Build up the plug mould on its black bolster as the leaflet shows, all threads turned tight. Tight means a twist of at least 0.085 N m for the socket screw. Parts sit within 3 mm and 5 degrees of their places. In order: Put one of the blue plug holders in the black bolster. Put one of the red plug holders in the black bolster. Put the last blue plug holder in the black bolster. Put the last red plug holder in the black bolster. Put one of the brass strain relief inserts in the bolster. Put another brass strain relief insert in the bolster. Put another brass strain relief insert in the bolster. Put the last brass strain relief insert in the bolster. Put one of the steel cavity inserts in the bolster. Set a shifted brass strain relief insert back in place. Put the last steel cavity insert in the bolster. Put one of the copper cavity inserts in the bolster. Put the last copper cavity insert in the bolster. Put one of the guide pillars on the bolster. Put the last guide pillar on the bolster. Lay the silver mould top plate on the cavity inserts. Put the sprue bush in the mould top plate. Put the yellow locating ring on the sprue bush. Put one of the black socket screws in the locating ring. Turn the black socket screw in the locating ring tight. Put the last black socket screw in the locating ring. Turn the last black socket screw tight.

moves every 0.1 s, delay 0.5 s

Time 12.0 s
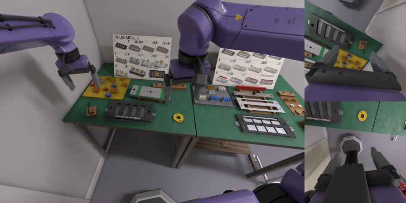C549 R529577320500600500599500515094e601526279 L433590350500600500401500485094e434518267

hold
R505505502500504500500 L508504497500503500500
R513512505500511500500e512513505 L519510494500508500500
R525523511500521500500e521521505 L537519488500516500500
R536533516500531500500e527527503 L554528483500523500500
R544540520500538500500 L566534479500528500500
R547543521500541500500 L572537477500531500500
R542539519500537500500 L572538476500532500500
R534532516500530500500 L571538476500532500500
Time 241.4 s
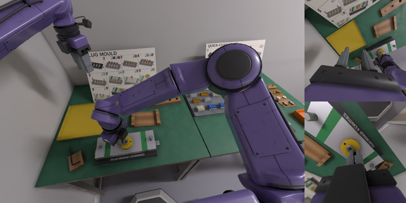C549 R469632306500600500438500421008e544539303 L437573358500600500585500447038e413538280

R500500499500571500500
R500500499500571500500e493490489
R500500499500571500500
R500500499499571500500
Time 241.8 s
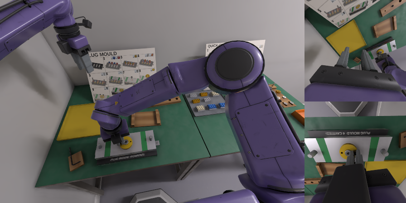C549 R469632306500600500401500488008e543537301 L437574358500600500585500447038e413538280

R500500499499571500500e491489487
R500500499499571500500
R500500499500559500500
R500500499500538500500
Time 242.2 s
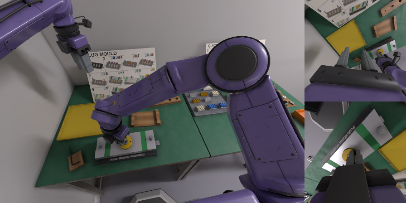C549 R469632306500600500422500562008e540533298 L437573358500600500585500447038e413538280

hold
hold
R500500499500501500500
hold
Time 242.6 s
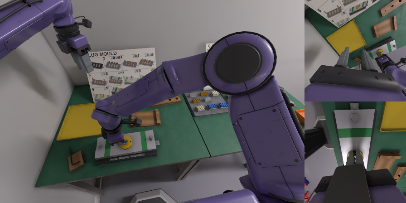C549 R469632306500600500488500599008e538530294 L437573358500600500585500447038e413538280

hold
R500499499500500500510
R500498499500496500508
R500498500500478500500
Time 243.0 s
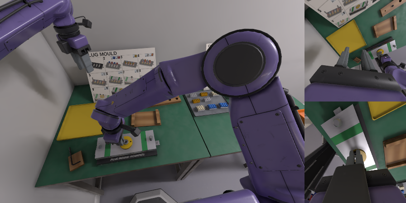C549 R469632306500600500513500599008e537529293 L437573358500600500585500447038e413538280

R500499501500456500500
R500500501500439500500
R500500500500431500500
R500500500500430500500e507509511
R500500500500429500500
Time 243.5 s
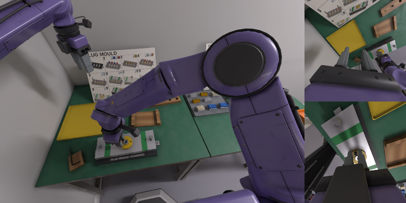C549 R469632306500600500511500599016e537529293 L437573358500600501585500447038e413538280

R500500500500429500500
R500500500500429500500
R500500500500429500500
R500500500500429500500e505508507
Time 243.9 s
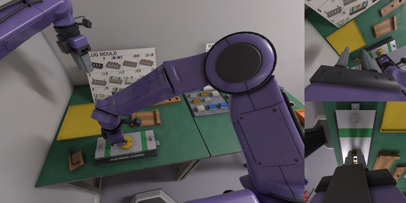C549 R469632306500600500450500586016e540533298 L437573358500600501585500447038e413538280

R500500500500429500500
R500500499500429500500
R500500500500429500500
R500500500500429500500
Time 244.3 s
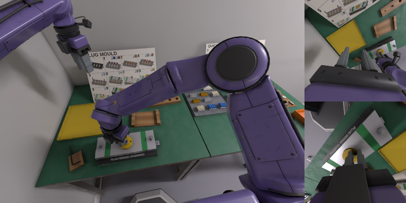C549 R469632306500600500403500526016e542536301 L437573358500600501585500447038e413538280

R500500500500429501500e503505505
R500500500500429501500
R500500499500429500500
R500500500500429500500
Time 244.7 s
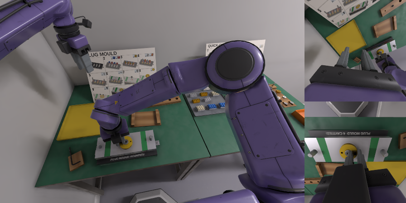C549 R469632306500600500414500450016e544539303 L437573358500600501585500447038e413538280

R500500500500429500500
R500500501500429500500
R501501500500429500500e502504502
R500500500500429500500
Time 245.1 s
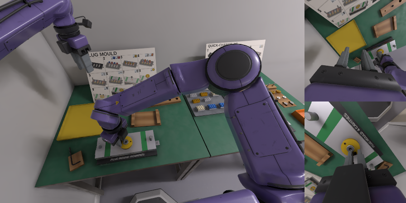C549 R469632306500600500484500401016e545541305 L437574358500600501585500447038e413538280

R500500499500429500500
R500499500500429500500
R500500500500429500500
R500500500500429500500e501502502
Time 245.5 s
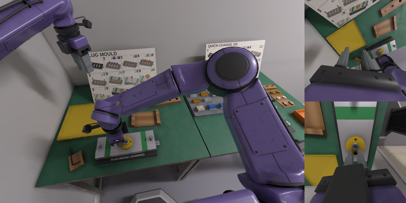C549 R469632306500600500551500414016e546543306 L437574358500600501585500447038e413538280

R500501500500429500500
R500500500500429500500
R500500500500429500500
R500500500500433500500
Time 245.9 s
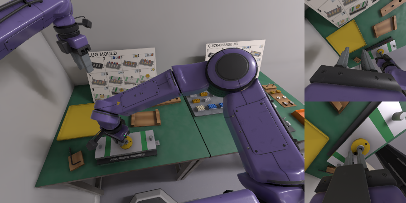C549 R469632306500600500597500475016e547544307 L437573358500600501585500447038e413538280

R500500500500451500500
hold
hold
hold
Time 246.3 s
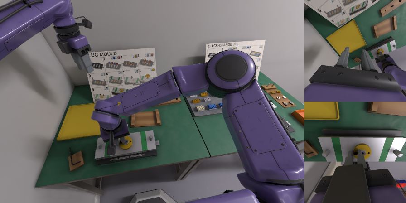C549 R469632306500600500586500551016e547545308 L437574358500600501585500447038e413538280

hold
R501500500500500500500
hold
R501500500500500500484
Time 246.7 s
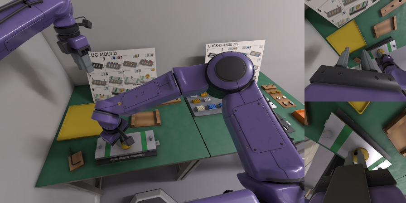C549 R469632306500600500549500587016e547546308 L437574358500600500585500447038e413538280

hold
hold
hold
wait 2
R500500500500511500500
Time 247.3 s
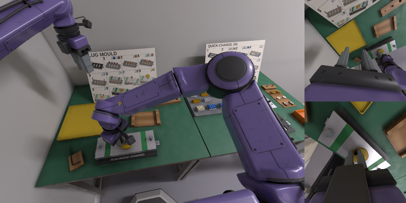C549 R469632306500600500549500587009e547546308 L437574358500600501585500447038e413538280

R500500500500532500500e497496497
R500500500500553500500
R500500500500565500500
R500500500500570500500
R500500500500571500500
R500500500500571500500
R500500500500571500500e498495497
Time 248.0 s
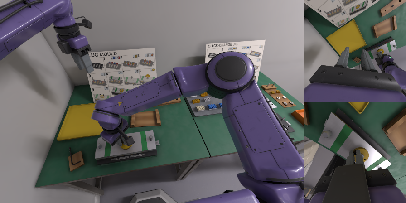C549 R469632306500600500570500572009e547545308 L437574358500600500585500447038e413538280

R500500500500571500500
R500500500500571500500
R500500500500571500500
R500500500500571500500e498495496
